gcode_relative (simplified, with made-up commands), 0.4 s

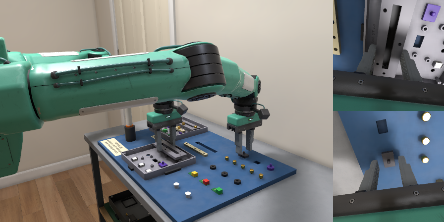R 775 -152 43, 0 0 -100, -100 -3 0, 35. L 569 6 52, 0 -1 -100, -100 -3 0, 43. Base. Camera 156 -785 438, 45 85 -28, 87 -48 -5

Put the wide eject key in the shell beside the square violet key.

T1 G91 G1 X-0.1 Y-0.5 Z-10.2
T2 G91 G1 X0.2 Y-0.2 Z-3.4 A0.0 B0.0 C0.0 S33.0
